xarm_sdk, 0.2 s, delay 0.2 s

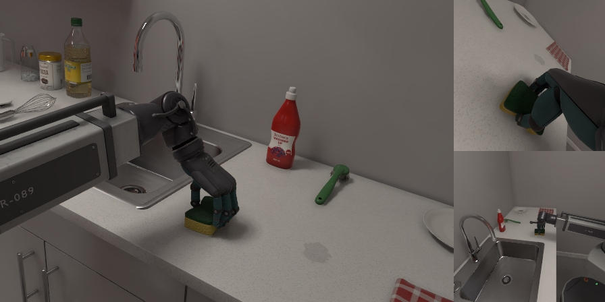R 553 273 931, 0 0 -100, 82 -57 0, 46, tips 17 13 123, 21 75 123, 4 73 124, -12 69 120, -28 69 108. Camera 361 -410 1387, 26 88 -40, 97 -24 11
arm.set_servo_cartesian([552.7, 272.7, 931.2, -179.9, 0.0, 55.5])
arm.set_gripper_position(420)
arm.move_thumb(16.7, 13.0, 122.6)
arm.move_index(21.0, 75.3, 123.3)
arm.move_middle(3.7, 72.7, 123.6)
arm.move_ring(-12.4, 69.0, 119.7)
arm.move_little(-28.0, 69.0, 107.6)

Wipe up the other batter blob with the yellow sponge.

arm.set_servo_cartesian([551.2, 270.3, 929.0, -180.0, 0.1, 55.5])
arm.set_gripper_position(285)
arm.move_thumb(15.3, 17.2, 122.3)
arm.move_index(21.0, 72.3, 123.0)
arm.move_middle(3.8, 70.9, 123.2)
arm.move_ring(-12.2, 66.2, 119.1)
arm.move_little(-28.0, 68.5, 107.5)
